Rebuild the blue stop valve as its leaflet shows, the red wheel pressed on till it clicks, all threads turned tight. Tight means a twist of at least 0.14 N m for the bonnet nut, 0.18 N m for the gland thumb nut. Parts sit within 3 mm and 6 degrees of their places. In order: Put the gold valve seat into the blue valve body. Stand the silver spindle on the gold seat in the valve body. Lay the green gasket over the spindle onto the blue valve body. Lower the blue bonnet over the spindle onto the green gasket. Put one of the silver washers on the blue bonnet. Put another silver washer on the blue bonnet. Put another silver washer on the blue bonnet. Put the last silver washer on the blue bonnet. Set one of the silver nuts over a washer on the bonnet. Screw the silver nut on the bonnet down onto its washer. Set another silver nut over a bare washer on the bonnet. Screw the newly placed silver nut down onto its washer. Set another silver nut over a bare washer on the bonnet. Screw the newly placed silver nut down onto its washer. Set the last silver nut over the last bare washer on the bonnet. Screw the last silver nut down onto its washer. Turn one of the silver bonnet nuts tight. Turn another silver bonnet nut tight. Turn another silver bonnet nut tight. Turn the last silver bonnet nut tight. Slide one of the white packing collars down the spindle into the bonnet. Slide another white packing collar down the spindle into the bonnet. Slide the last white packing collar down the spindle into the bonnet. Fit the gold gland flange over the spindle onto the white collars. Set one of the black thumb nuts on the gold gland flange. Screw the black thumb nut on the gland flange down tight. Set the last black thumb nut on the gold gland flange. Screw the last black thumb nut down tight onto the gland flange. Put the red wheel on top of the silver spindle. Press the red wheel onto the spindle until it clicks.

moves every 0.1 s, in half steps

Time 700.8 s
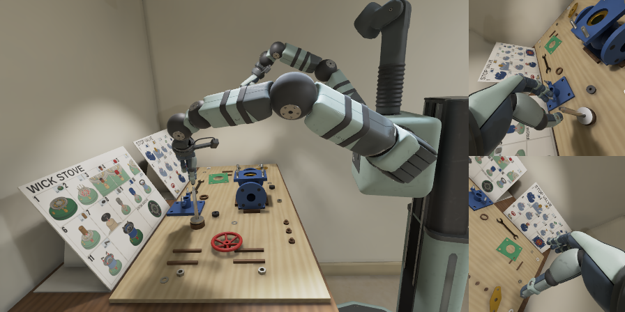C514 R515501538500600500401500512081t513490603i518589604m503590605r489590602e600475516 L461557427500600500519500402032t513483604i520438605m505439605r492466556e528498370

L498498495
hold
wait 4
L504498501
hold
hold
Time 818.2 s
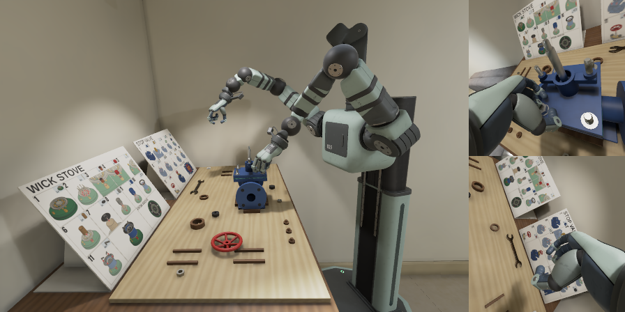C514 R477527531500600500408500460016t514520591i514559592m505537562r492534555e558487572 L518566461478594526576500565012t514478590i514443591m506463561r492466555e575478425

L531502454m499500502
L544498477
L536498508
L503500536
L472500545
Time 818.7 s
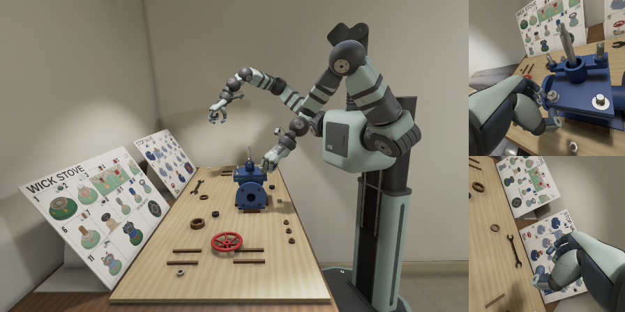C514 R478526530500600500408500460016t514520591i514559592m505537562r492534555e558487572 L524566459477594525575500566013t514478590i514441592m505463563r492466555e577476424

L460500525m501500500
L470500490i501505499
L500504463i500502499
L531502454
L542498476e512494481
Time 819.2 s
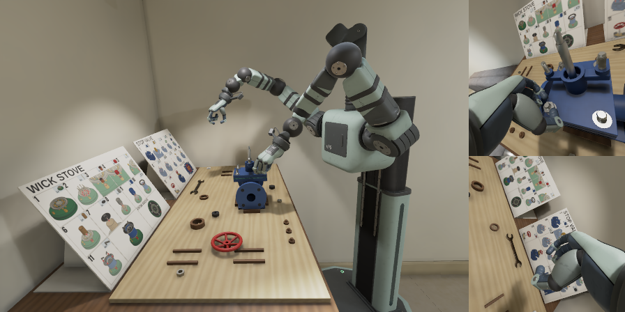C514 R477527531500600500408500460016t514520591i514559592m505537562r492534555e558487572 L520566457478594526576500565014t515480591i514444591m506463563r492466555e577477421

L534498507i500499500
L503498536
L473500545
L462500526i500502500
L470500490
